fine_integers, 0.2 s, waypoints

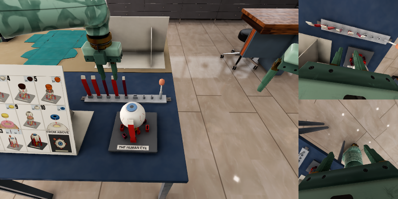R 455 -352 220, 1 -1 -100, -56 -83 0, 93. L 583 160 169, -1 1 -100, 1 -100 -1, 33. Base. Camera 180 3 490, 67 2 -74, 3 -100 0
45501,-35209,21981,29990,-9249,175,9311,58301,16016,16886,-31288,-103,95,3337,0,0,0

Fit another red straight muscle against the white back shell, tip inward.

45476,-35251,21986,29993,-9253,170,9311,58279,15987,16908,-31283,-103,99,3337,1700,173,19
